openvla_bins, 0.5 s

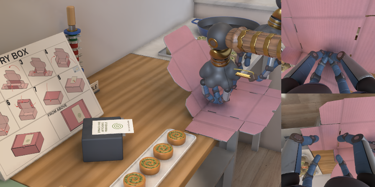R 425 -91 1505, -28 82 49, -94 -15 -29, 90, tips 0 -55 179, 55 0 179, 1 54 178, -54 0 179. L 275 19 1395, 13 67 73, 29 68 -67, 0, tips 0 5 178, 11 -3 180, 0 -11 180, -10 -2 179. Base. Camera 647, -1 -90 -43

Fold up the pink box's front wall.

162 168 68 163 109 157 118 128 128 128 128 128 128 128 128 128 128 128 128 128 128 128 128 128 128 0 128 128 128 128 128 128 128 128 128 128 128 128 128 128 128
